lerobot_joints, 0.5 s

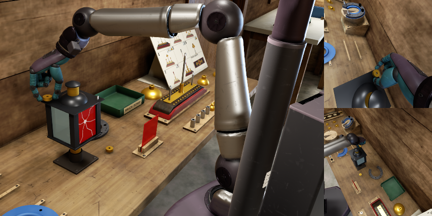R joints 4 23 34 80 10 50 -39, 545 265 231, 0 0 -100, 52 85 0, 14, tips 10 26 125, 20 66 126, 7 44 70, -9 39 64, -21 40 56. Torso joints 575. Camera -295 596 665, 65 -60 -46, -64 -76 8
{"j1.pos": 4.4, "j2.pos": 22.9, "j3.pos": 33.7, "j4.pos": 79.9, "j5.pos": 10.3, "j6.pos": 49.9, "j7.pos": -39.5, "grip.pos": 15, "thumb_x.pos": 10.0, "thumb_y.pos": 26.1, "thumb_z.pos": 124.9, "index_x.pos": 20.3, "index_y.pos": 66.3, "index_z.pos": 126.3, "middle_x.pos": 7.0, "middle_y.pos": 44.1, "middle_z.pos": 70.0, "ring_x.pos": -9.3, "ring_y.pos": 39.5, "ring_z.pos": 63.7, "little_x.pos": -20.8, "little_y.pos": 40.3, "little_z.pos": 56.5, "t1.pos": 575.2}

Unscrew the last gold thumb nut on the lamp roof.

{"j1.pos": 4.4, "j2.pos": 22.9, "j3.pos": 33.7, "j4.pos": 79.8, "j5.pos": 10.3, "j6.pos": 49.9, "j7.pos": -39.4, "grip.pos": 0, "thumb_x.pos": 14.5, "thumb_y.pos": 39.1, "thumb_z.pos": 122.3, "index_x.pos": 17.3, "index_y.pos": 52.5, "index_z.pos": 123.7, "middle_x.pos": 6.9, "middle_y.pos": 44.1, "middle_z.pos": 69.2, "ring_x.pos": -9.4, "ring_y.pos": 39.5, "ring_z.pos": 63.9, "little_x.pos": -20.6, "little_y.pos": 40.3, "little_z.pos": 56.5, "t1.pos": 575.2}
